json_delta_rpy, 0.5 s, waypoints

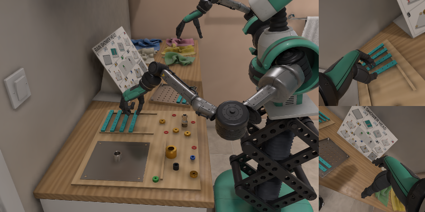R 400 -328 239, 0 0 -100, 100 0 0, 96, tips 15 -12 123, 21 106 124, 4 106 125, -13 107 122, -28 104 102. L 619 172 64, 4 -1 -100, -100 -2 -4, 20, tips 15 -29 124, 24 -64 126, 6 -64 125, -10 -41 66, -21 -39 59. Base. Camera 398 1110 625, 10 -87 -49, -99 -10 -3

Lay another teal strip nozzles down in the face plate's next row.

{"left": {"position": {"x": -2.6, "y": -0.5, "z": -34.3}, "rotation": {"roll": 0.0, "pitch": 0.0, "yaw": -0.5}, "thumb": {"thumb_x": 0.3, "thumb_y": 0.2, "thumb_z": 0.0}, "index": {"index_x": 0.0, "index_y": 0.2, "index_z": 0.0}, "middle": {"middle_x": 0.0, "middle_y": 0.5, "middle_z": 0.0}, "ring": {"ring_x": 0.0, "ring_y": 0.0, "ring_z": -0.2}, "little": {"little_x": -0.1, "little_y": -0.1, "little_z": -0.8}}, "base": {"forward": 0.1, "left": -0.3, "turn_left": 0.0}}
